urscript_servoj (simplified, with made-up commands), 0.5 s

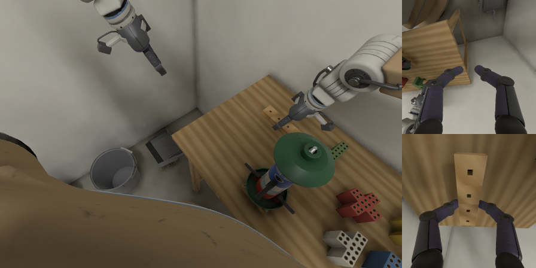R joints 93 4 -122 64 -47 14 8, 499 -83 74, 13 21 -97, -87 50 -1, 32, tips 0 -25 145, 0 23 146. L joints 121 55 -116 114 -63 8 20, 424 301 232, 26 -22 -94, 64 77 0, 21, tips 0 19 146, 0 -19 146. Torso joints 560. Base. Head 23 60. Camera 80 28 592, 46 20 -87, 39 -92 0
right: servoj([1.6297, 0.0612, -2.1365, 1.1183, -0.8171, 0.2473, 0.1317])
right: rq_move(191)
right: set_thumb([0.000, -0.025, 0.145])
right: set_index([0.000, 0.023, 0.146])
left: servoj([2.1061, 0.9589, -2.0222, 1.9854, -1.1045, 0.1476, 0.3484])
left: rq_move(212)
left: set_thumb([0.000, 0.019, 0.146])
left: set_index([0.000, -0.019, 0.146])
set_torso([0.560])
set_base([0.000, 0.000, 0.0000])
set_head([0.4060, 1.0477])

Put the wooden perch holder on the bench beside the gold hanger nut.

right: servoj([1.8678, 0.2410, -1.9273, 1.4415, -1.1152, 0.1699, 0.6264])
right: rq_move(221)
right: set_thumb([0.000, -0.006, 0.138])
right: set_index([0.000, -0.005, 0.134])
left: servoj([2.1073, 0.9586, -2.0218, 1.9851, -1.1056, 0.1487, 0.3488])
set_base([0.000, 0.000, 0.0004])
